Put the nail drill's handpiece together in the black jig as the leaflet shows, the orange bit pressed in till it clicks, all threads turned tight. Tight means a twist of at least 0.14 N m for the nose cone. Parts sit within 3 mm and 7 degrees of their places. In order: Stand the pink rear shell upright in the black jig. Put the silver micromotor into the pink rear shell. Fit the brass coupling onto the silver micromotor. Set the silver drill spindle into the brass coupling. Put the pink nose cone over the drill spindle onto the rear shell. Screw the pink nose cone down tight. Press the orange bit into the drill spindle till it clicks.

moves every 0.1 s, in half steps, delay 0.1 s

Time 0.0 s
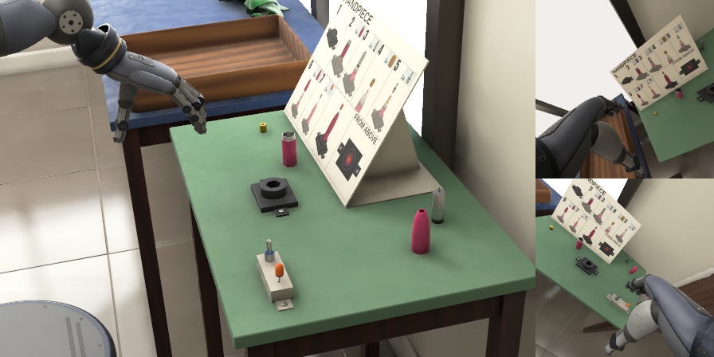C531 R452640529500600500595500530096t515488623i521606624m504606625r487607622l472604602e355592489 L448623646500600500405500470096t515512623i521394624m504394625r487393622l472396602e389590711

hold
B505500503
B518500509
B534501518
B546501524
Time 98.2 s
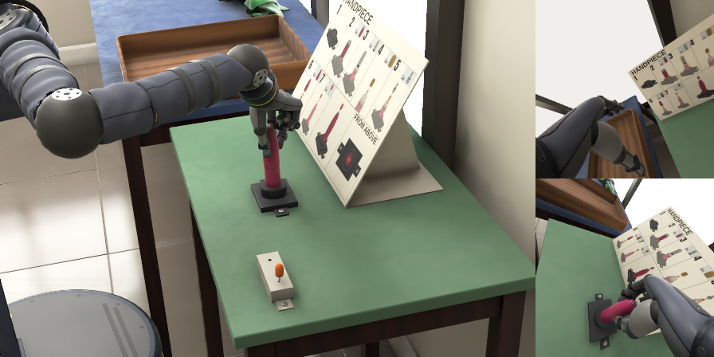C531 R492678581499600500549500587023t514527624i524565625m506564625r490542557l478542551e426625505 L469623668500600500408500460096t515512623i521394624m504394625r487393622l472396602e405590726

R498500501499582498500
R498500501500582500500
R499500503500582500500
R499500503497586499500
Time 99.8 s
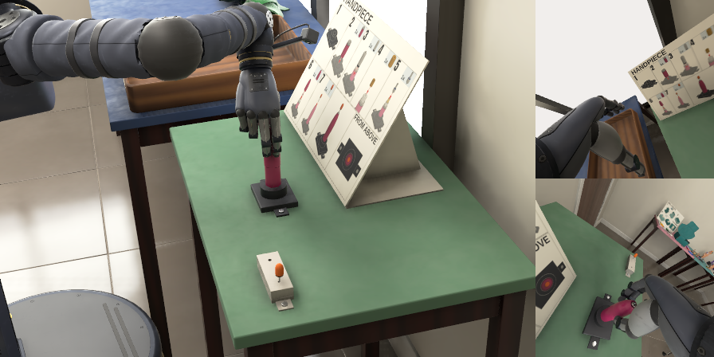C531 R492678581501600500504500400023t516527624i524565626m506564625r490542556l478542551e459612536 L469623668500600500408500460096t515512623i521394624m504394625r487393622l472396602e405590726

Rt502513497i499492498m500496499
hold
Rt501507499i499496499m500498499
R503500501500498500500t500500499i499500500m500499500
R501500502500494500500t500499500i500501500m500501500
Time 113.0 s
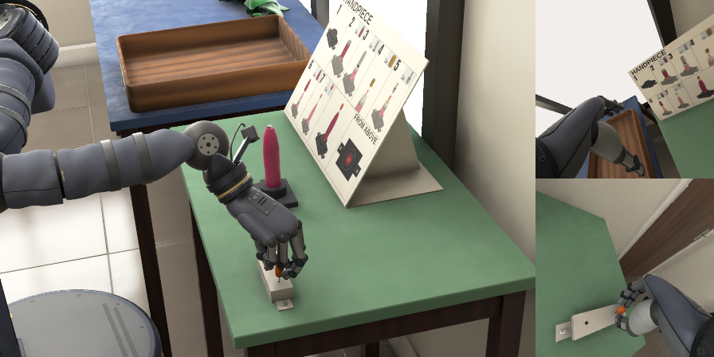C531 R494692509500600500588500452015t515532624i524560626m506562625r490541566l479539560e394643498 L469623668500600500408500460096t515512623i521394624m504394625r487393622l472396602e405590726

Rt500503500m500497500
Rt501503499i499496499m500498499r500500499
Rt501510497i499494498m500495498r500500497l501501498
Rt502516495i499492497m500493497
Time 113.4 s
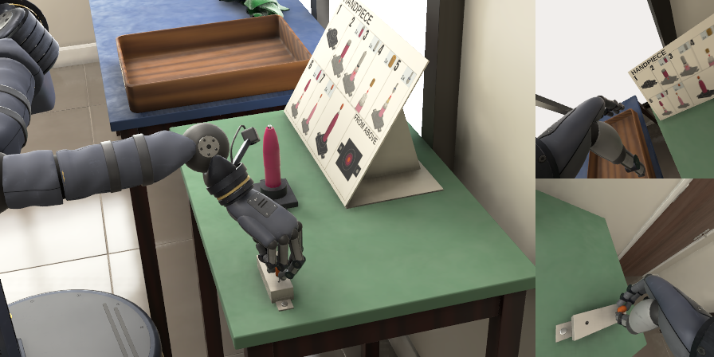C531 R494693509500600500588500452007t515535624i523557625m506557625r490541566l479539560e394643498 L469623668500600500408500460096t515512623i521394624m504394625r487393622l472396602e405590726

Rr500500497l501500497
R500498500t501514495i499492497m499493497r500500497l501500497
R500490500t501512496i498493498r500500497
R500480500t501510497i498494498m499495498r500500497l500500498
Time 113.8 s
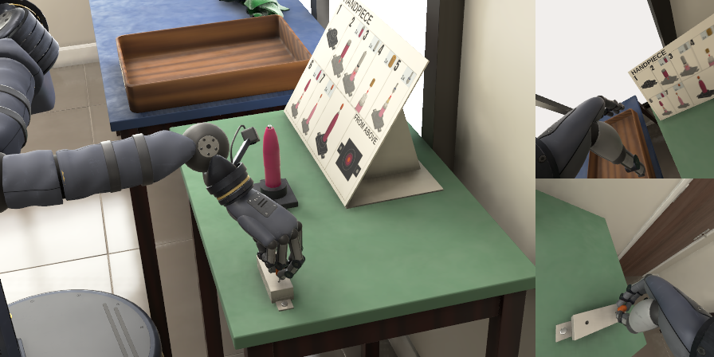C531 R494693509500600500588500452004t515537624i524556625m506556625r490540562l479539556e394643498 L469623668500600500408500460096t515512623i521394624m504394625r487393622l472396602e405590726

R499460503500496500500t501508497i499495498r500500497l500500498
R498438510500492500500t501506498i499495498m501497499l500500498
R498422530500492500500t501505498i499496498m501498499r500501497l500501498e509500500
R499416553499492498500i499496499l500501498
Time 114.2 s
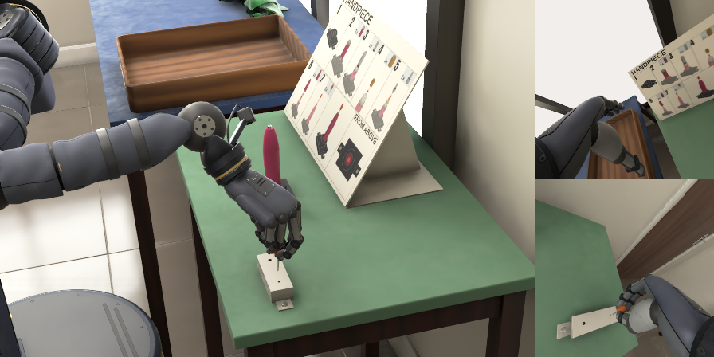C531 R494682511500600500589500455005t515537624i524556625m506556625r490540559l479539553e394642498 L469623668500600500408500460096t515512623i521394624m504394625r487393622l472396602e405590726

R499422571499490498500
R498434585500490500500t501508498i499495499m500497499r499501499l500501499
R497446592500492500500t501509497i499495498
R497452597499492498500t501507498r499501499l500501499e550480505
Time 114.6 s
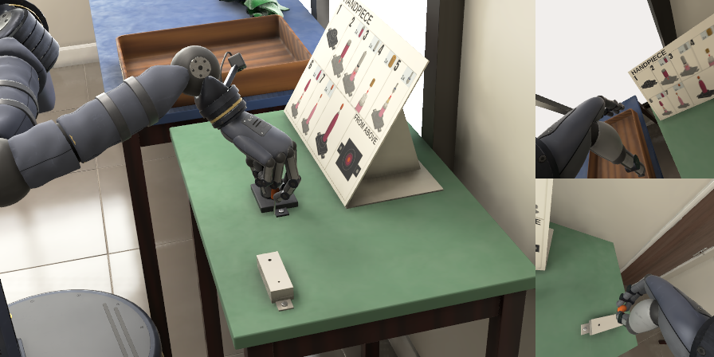C531 R494666527502600500592498462005t515536624i524556625m506556625r490542557l478541552e400639498 L469623668500600500408500460096t515512623i521394624m504394625r487393622l472396602e405590726

R497458601501490497500r500501499
R496464602502490499500
R495470605500492500500i499496499
R497472606500492500500
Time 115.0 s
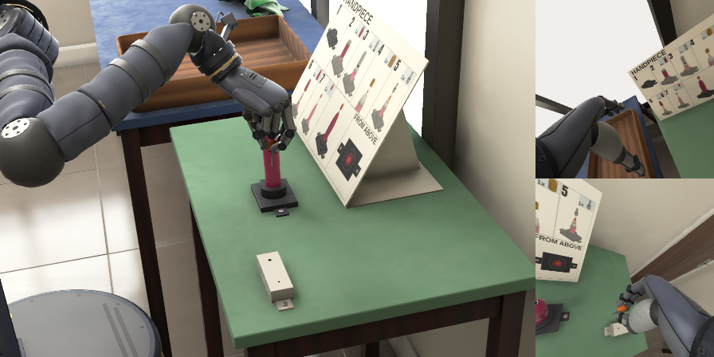C531 R493658549503600500595497468005t515537624i524556625m507556625r490542556l478542551e412633500 L469623668500600500408500460096t515512623i521394624m504394625r487393622l472396602e405590726

R497476606500490500500
R496480602499490498500t501506499
R494488591499492498500t500503500i499497499m500499500r500500501l500500501
R497496574500492500500t501503499m500499499r500500502
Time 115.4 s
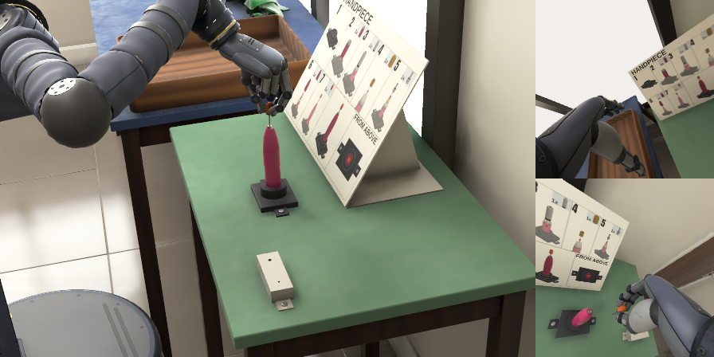C531 R492653572504600499597496474005t515536624i524556625m507556625r490543556l478542551e428622506 L469623668500600500408500460096t515512623i521394624m504394625r487393622l472396602e405590726

R499504548502492499500t501502499i499498499l501499502
R500510525502492499500r500499502l501499502
Rr500499502l501499502
R498502501t500504499m500499500
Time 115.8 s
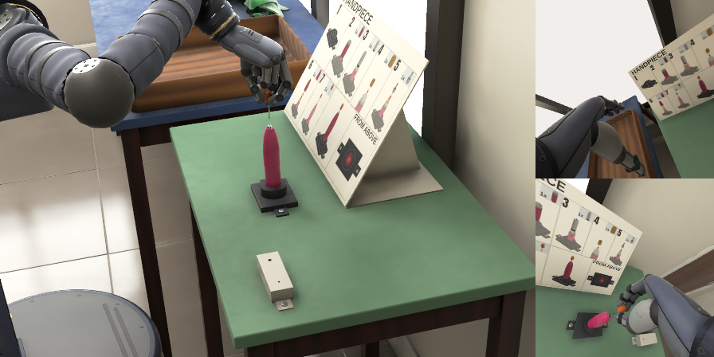C531 R492654581505600499598495480006t515535624i524556625m507556624r490542558l479541553e436617511 L469623668500600500408500460096t515512623i521394624m504394625r487393622l472396602e405590726

Rt500506498i499497499
Rt501507498i499496499m500498500r500501499l500501499
Rr500501498
Rt501505499l500501498
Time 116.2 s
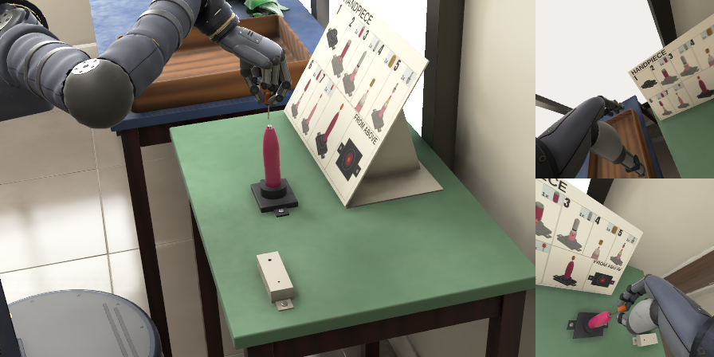C531 R492654581505600500598495480005t515536624i524556625m507556625r490542559l478541553e436618511 L469623668500600500408500460096t515512623i521394624m504394625r487393622l472396602e405590726

hold
Rt501504499i499497499
Rt501503499m500499499r500500501l500499501
R500504500500500496500i500498499
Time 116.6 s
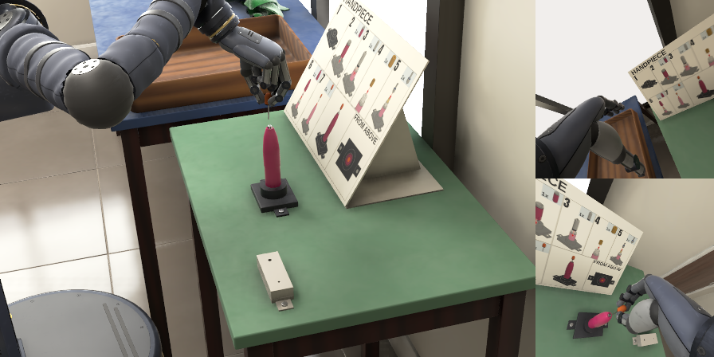C531 R492654581505600500598495480006t515536624i524556625m507556625r490542558l478541552e436618511 L469623668500600500408500460096t515512623i521394624m504394625r487393622l472396602e405590726

R498508501501500493500r500499502l501499502
R497510499501500493500
R497512499499500494500i499497499
R497512499500500496500t500505499
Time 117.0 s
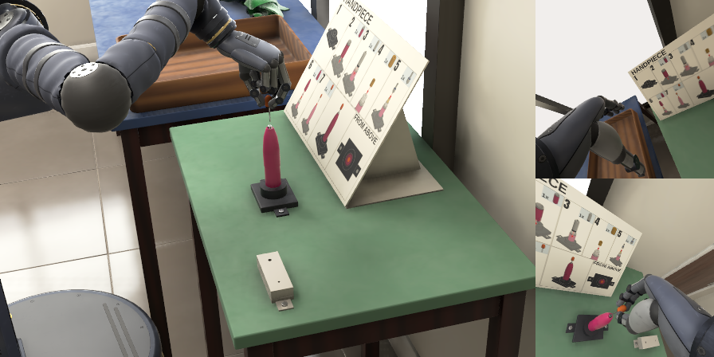C531 R491656581509600500598491480006t515536624i524556625m507556625r490541560l479540554e435619510 L469623668500600500408500460096t515512623i521394624m504394625r487393622l472396602e405590726

R500510500r500500499l500500499
R500510500
R500512500r499501499l500501499
R500514500i499496499
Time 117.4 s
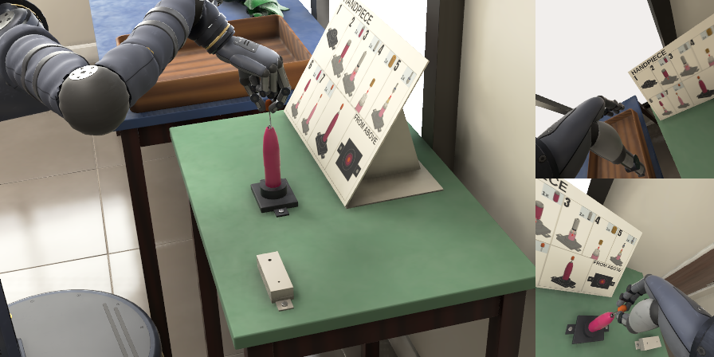C531 R492658581511599500597489480005t515536624i524556625m507556625r490541559l479540553e434619510 L469623668500600500408500460096t515512623i521394624m504394625r487393622l472396602e405590726

R500516500
Rt501505498m500498499r500500499
Ri499497499
Rt500502500m500498500
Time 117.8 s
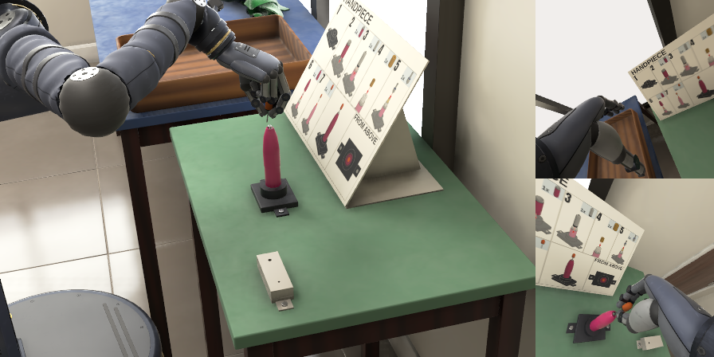C531 R492660581511599500597489480000t515539623i523553625m507555624r490542558l478541553e434620510 L469623668500600500408500460096t515512623i521394624m504394625r487393622l472396602e405590726

Ri500502500r500500501
Rl501500501
Rt500499500i501503500m500502500r500500502
R500498500t500495501i501506501m500506501l500500503
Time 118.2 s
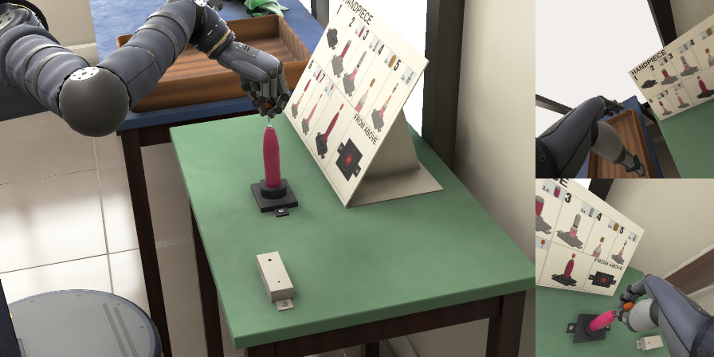C531 R491660581511599500597489480000t515540623i523554624m507554624r490542559l479541553e434620510 L469623668500600500408500460096t515512623i521394624m504394625r487393622l472396602e405590726

R500496500t500492501i501507501m500508501r500497504l501498505
Rt500493501i500506501r500498504l500499503
R500496500r500498504
R500492500t500498500r500500502l500500502
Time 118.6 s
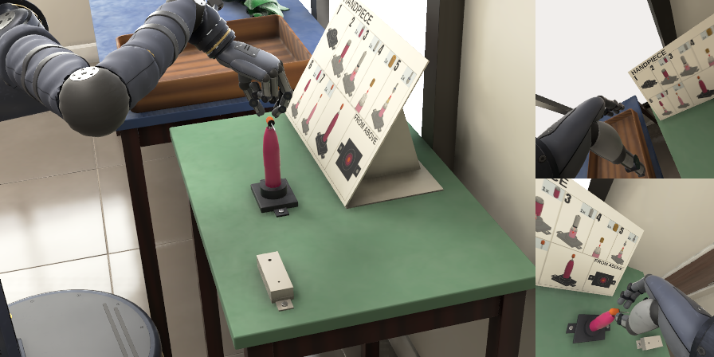C531 R491660581511599500597489480015t515532624i524562625m507562625r490540563l479540557e434620510 L469623668500600500408500460096t515512623i521394624m504394625r487393622l472396602e405590726

R500486500499500507500r500500502e506488506
R500480500499500512500e506480508
R501478502500500513500r500501501e508484507
R501482502500500513500
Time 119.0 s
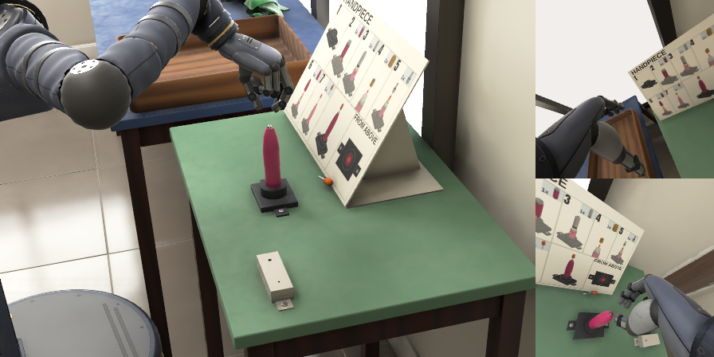C531 R491656581505600500598495480016t515531624i524562626m507563625r490540566l479540559e435618510 L469623668500600500408500460096t515512623i521394624m504394625r487393622l472396602e405590726

R501490502
hold
hold
hold
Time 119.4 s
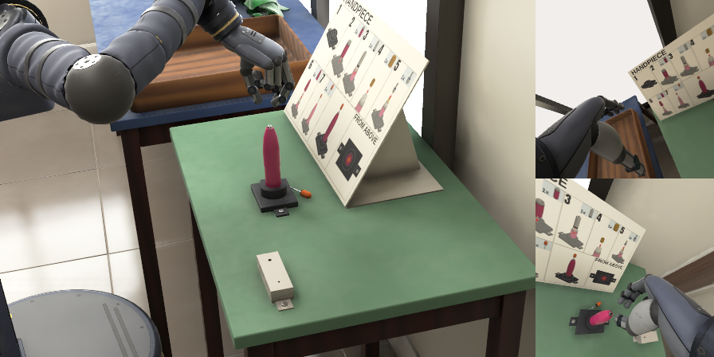C531 R491654581500600500598500480017t515531624i524562626m507563625r490540566l479540559e436616511 L469623668500600500408500460096t515512623i521394624m504394625r487393622l472396602e405590726

Rt500503500i500496500m500496500
R500502500t500505500i500494500m500495500
R500504500t500505500i500494500m500495500
R499506498t500505500i500494500m500494500
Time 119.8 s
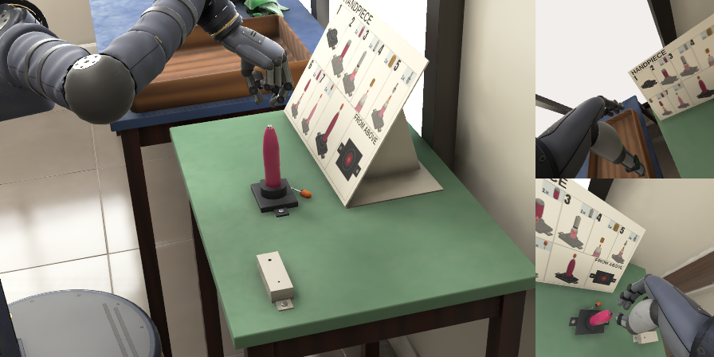C531 R491655581500600500598499480009t515534624i524558626m507559626r490540566l479540559e436616511 L469623668500600500408500460096t515512623i521394624m504394625r487393622l472396602e405590726

R499506498t500504500i500494500m500494500
R500506500t500504500i500494500m500494500
R498508501t500505500
R498510501t500501499
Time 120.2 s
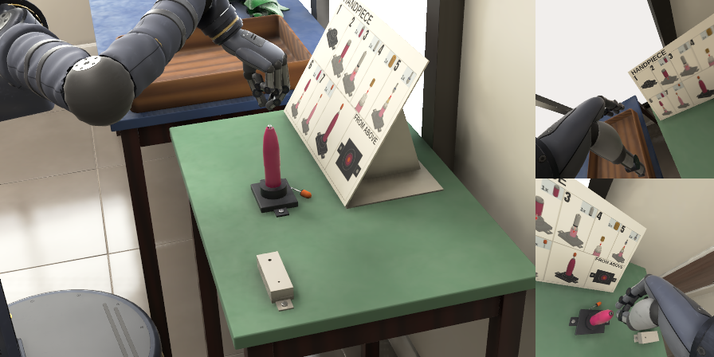C531 R491656581501600500598499480000t515539625i524552626m507552626r490540566l479540559e436617511 L469623668500600500408500460096t515512623i521394624m504394625r487393622l472396602e405590726

R500512500t500507498i499496498m499496498r500500499l500500499
R500510500t501511496i498494497m499494497r500500497l500500498
R500510500t501515495i498494497m499493496l501500497
R500510500t500504499i499498499m500498499r500500497
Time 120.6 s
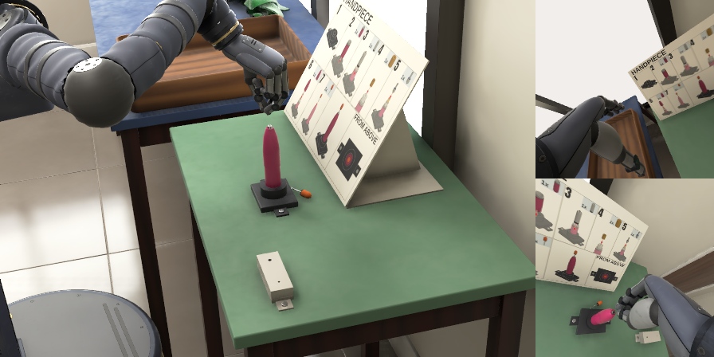C531 R491658581500600500598499480000t515542624i524550625m506550625r490540564l478540558e436617511 L469623668500600500408500460096t515512623i521394624m504394625r487393622l472396602e405590726

R500510500m500499499r500500497l501501498
R500502500r500500497l500500498
R498492501r500501498l500500498
R498488501l500500499
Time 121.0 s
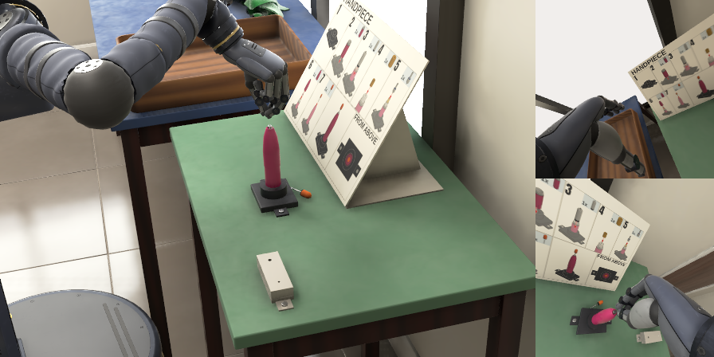C531 R491660581500600500598500480000t515542624i523550625m506550625r490540561l479540555e436618511 L469623668500600500408500460096t515512623i521394624m504394625r487393622l472396602e405590726

R500488500
R500488500
R500488500
R500490500
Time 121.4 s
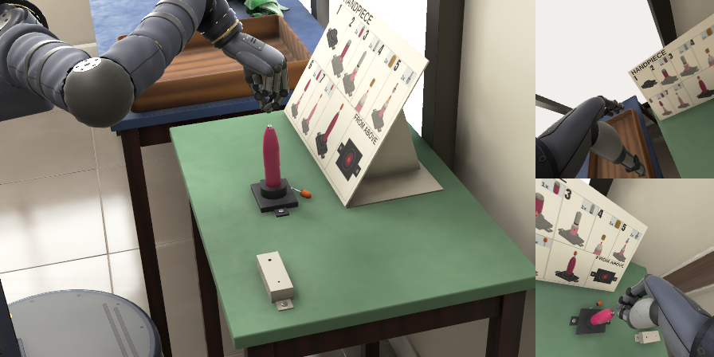C531 R491657581500600500598500480000t515542624i523550625m506550625r490541560l479540554e436617511 L469623668500600500408500460096t515512623i521394624m504394625r487393622l472396602e405590726

hold
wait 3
R500502500
R500504500
R500506500
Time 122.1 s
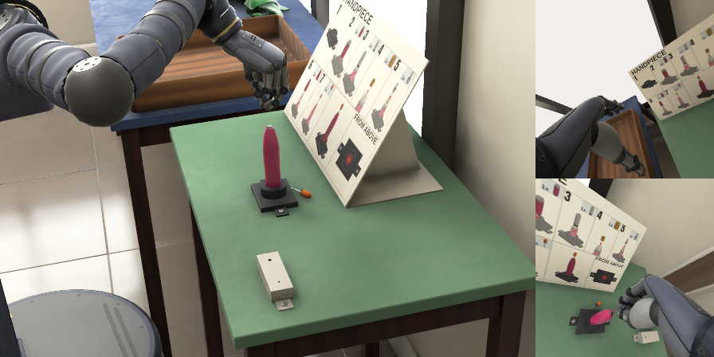C531 R491656581500600500598499480000t515542624i523550625m506550625r490541560l479540554e436617511 L469623668500600500408500460096t515512623i521394624m504394625r487393622l472396602e405590726

R500506500
R500508500
R498510501
R498510501
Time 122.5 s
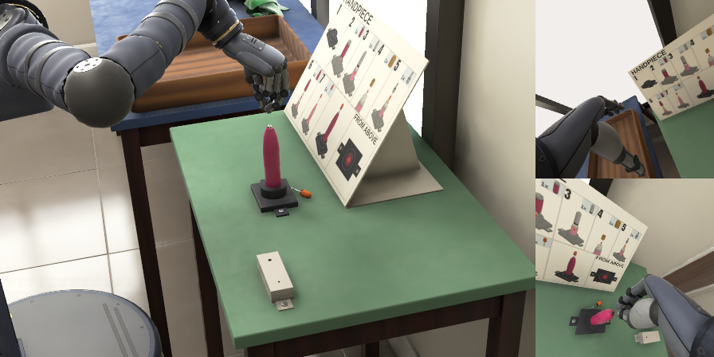C531 R491658581500600500598499480000t515542624i523550625m506550625r490541560l479540554e436617511 L469623668500600500408500460096t515512623i521394624m504394625r487393622l472396602e405590726

R500508500
R500508500
R500510500
R500510500
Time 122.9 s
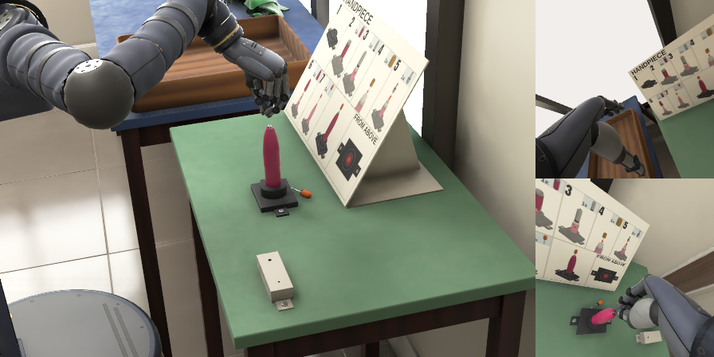C531 R491660581500600500598500480000t515542624i523550625m506550625r490541560l479540554e436618511 L469623668500600500408500460096t515512623i521394624m504394625r487393622l472396602e405590726

R500510500
R498510501
R498504501
R500494500
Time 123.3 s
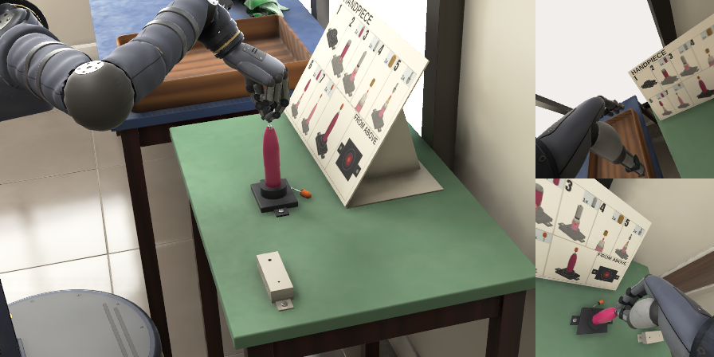C531 R491662581500600500598500480000t515542624i523550625m506550625r490541560l479540554e436618511 L469623668500600500408500460096t515512623i521394624m504394625r487393622l472396602e405590726

R500488500
R500488500
R500488500
R500488500
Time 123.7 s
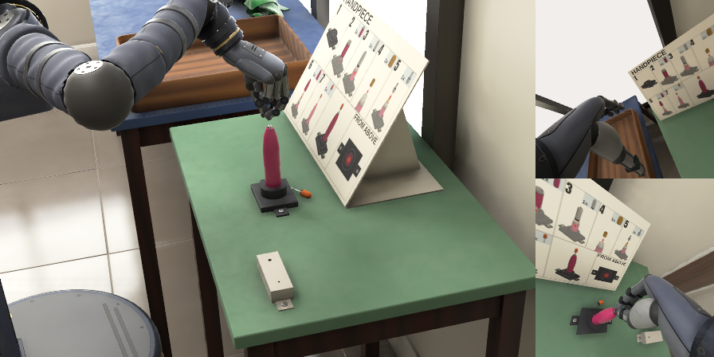C531 R491660581500600500598499480000t515542624i523550625m506550625r490541560l479540554e436618511 L469623668500600500408500460096t515512623i521394624m504394625r487393622l472396602e405590726

R498490501
R498494501
hold
hold
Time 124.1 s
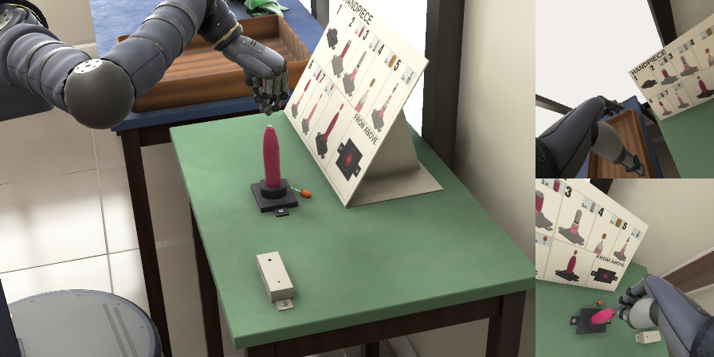C531 R491658581500600500598499480000t515542624i523550625m506550625r490541560l479540554e436618511 L469623668500600500408500460096t515512623i521394624m504394625r487393622l472396602e405590726

Ri500498500
Rt500496501i501508502m500497498
Rt500480503i500526504m499488482r500500501l500500501
Rt498460502i495543501m499487465r500500502l500500502
Rt499457499i494545497m500495459r500499505l500499504
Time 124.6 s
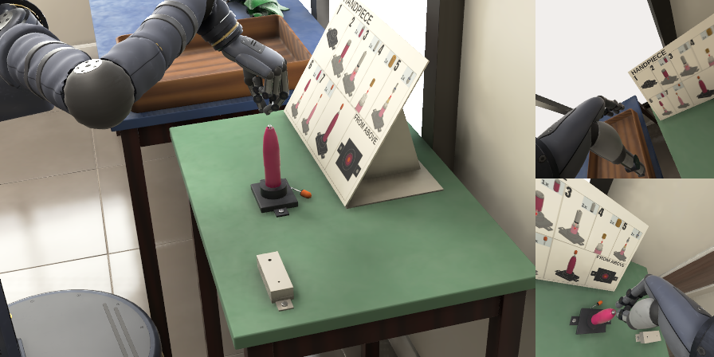C531 R491658581500600500598499480001t515536625i524558628m506546620r490541560l479540555e436618511 L469623668500600500408500460096t515512623i521394624m504394625r487393622l472396602e405590726

Rt501468497i494527496m501504471r500499505
Rt501481496i495515496r500499503l501499503
hold
Rm500502497r500500501
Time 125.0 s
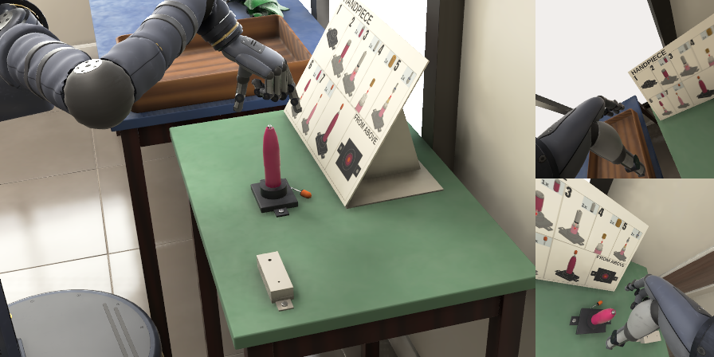C531 R491658581500600500598499480065t515492624i517602625m506542577r490540566l479539559e436618511 L469623668500600500408500460096t515512623i521394624m504394625r487393622l472396602e405590726

hold
R506498499503496501500t500512501i499492501
R513498495505490502500t500516501i499488501
R521500489509482504500t500515501i500489500
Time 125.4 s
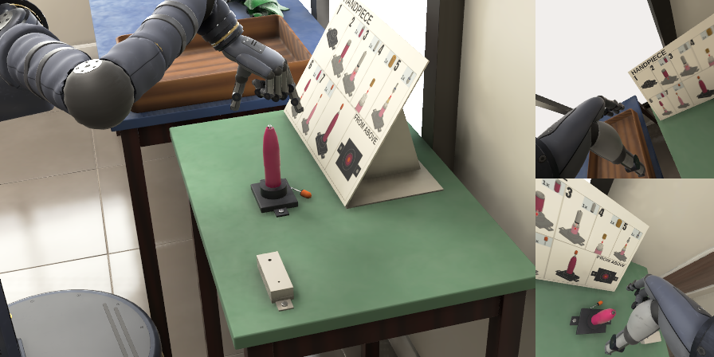C531 R492658581500600500598500481067t515491624i515601625m506544574r490540566l479539560e436618511 L469623668500600500408500460096t515512623i521394624m504394625r487393622l472396602e405590726

R530502484512474505500t500512500
R536504483514472504500t500513500i500493499
R538508486515472503500t500513500i500489500
R536514490515470503500t500511500i500488500
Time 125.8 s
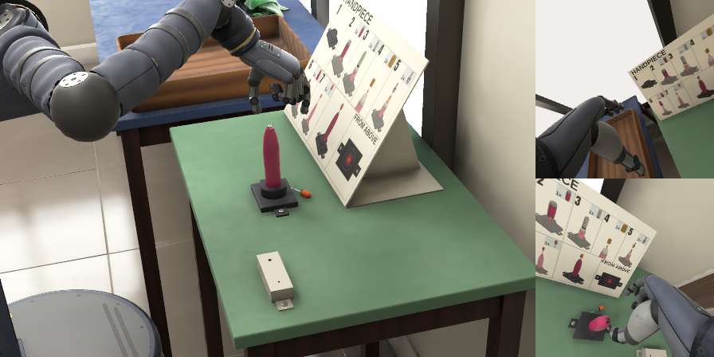C531 R498659578496600508600504499041t515510624i515589625m506544574r490540566l479539560e431621507 L469623668500600500408500460096t515512623i521394624m504394625r487393622l472396602e405590726

R533520494515470503500t500509500i500488500
R528526497514470504500t500508500i500488500
R521532500514470504500t500508500i500488500
R515538503515472503500t500501499i500497499r500500499
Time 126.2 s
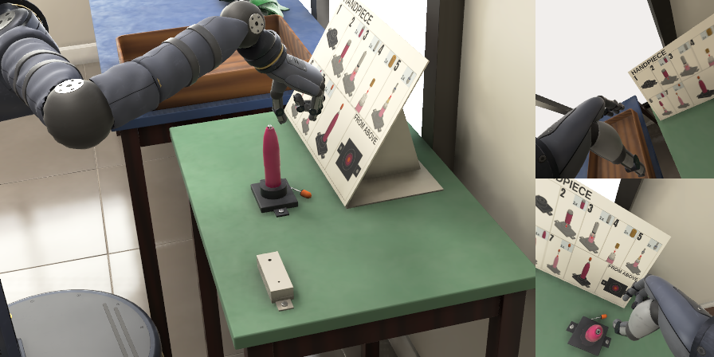C531 R505663577490598518597506522021t515523625i515573626m506544574r490540566l479539560e429623506 L469623668500600500408500460096t515512623i521394624m504394625r487393622l472396602e405590726

R511538503515472503500t501508498i501491498m500500498r500501498l500500499
R506538503514470504500t501500500i500499500m501500500r499500500l499500500
R505540504514470504500t500506499i500493499m500500499r500500499l500500499
R503540505515470503500t501510498i501490498m500500497r500500497l500500498
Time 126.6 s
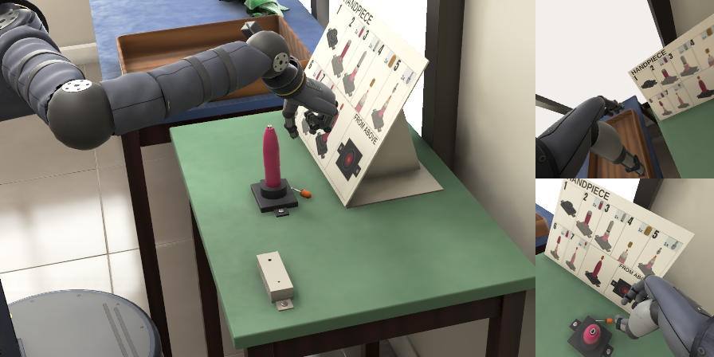C531 R507671578481595525590506544010t515529623i516564624m506544573r490540565l479539559e431623507 L469623668500600500408500460096t515512623i521394624m504394625r487393622l472396602e405590726

R502540504515472503500t500499500i500501500m500500501r500500501l501500500
R502540504514472504500t500503500i500497500m500500501r500501500l501500500e523496517
R502540504512474505500t499495502i499506502m500500502r500500502l500500502e526496520
R502540504511478503500i499503501m500500501e524500519
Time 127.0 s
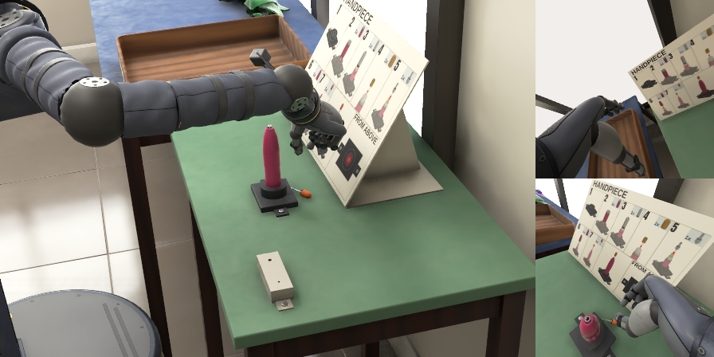C531 R507680579472591530578503562006t516532623i516561624m506543573r490540565l479539559e435623510 L469623668500600500408500461096t515512623i521394624m504394625r487393622l472396602e405590726

R499540503507484501500
R498536501504490500500
R498534501
R500530500
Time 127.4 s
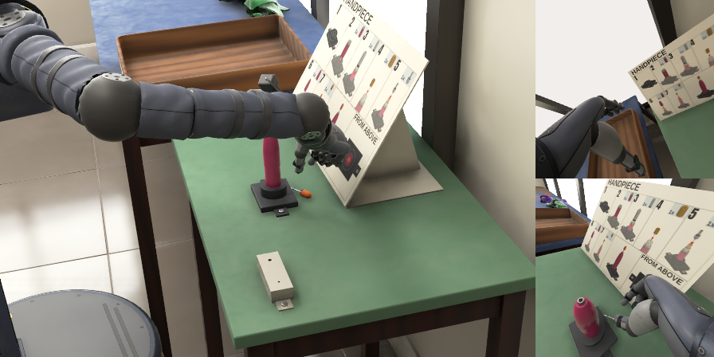C531 R507689580467589532569500572009t515530624i515564625m506543574r490540566l478539560e440624513 L469623668500600500408500460096t515512623i521394624m504394625r487393622l472396602e405590726

R500524500
R500516500
hold
hold
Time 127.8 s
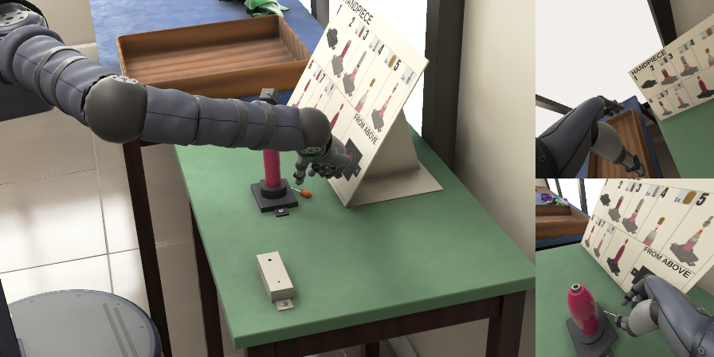C531 R507694580467589532569500572009t515530624i515564625m506543574r490540566l478539560e441625514 L469623668500600500408500460096t515512623i521394624m504394625r487393622l472396602e405590726

hold
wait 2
R498510501
R497522504
R499526503
